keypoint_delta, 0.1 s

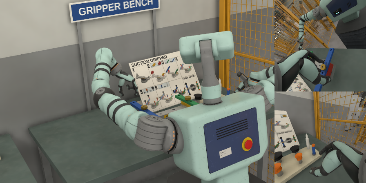R 473 731 1823, -61 71 36, 51 0 86, 31, tips 12 9 104, 13 70 106, 6 36 62. L -82 611 1586, 0 100 0, -100 0 3, 31, tips 13 -9 104, 13 -70 105, 6 -37 62. Base. Camera 845, -3 36 93, 100 7 0

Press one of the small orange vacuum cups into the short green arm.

R499499499498501496503501504t500499500i501500500m500500500 L499500499t501500500i500500500m500500500 B499548501
